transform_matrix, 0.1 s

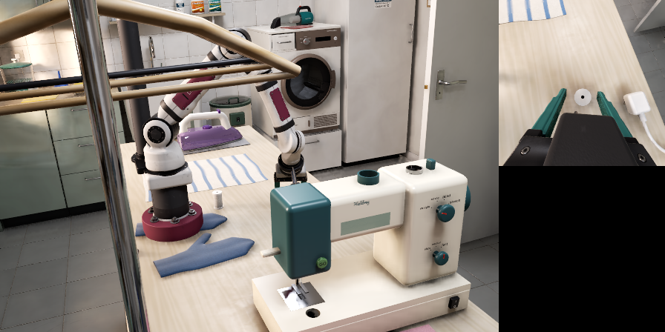R 347 -30 940, 16 47 -87, 95 -32 0, 60. Camera -126 -1206 1527, 27 89 -36, 95 -31 -6
matrix: 0.281 0.946 0.159 0.347 0.819 -0.323 0.474 -0.030 0.500 -0.003 -0.866 0.940; gripper: 0.060

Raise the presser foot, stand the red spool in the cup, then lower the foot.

matrix: 0.280 0.946 0.161 0.347 0.820 -0.324 0.473 -0.030 0.500 0.000 -0.866 0.940; gripper: 0.020
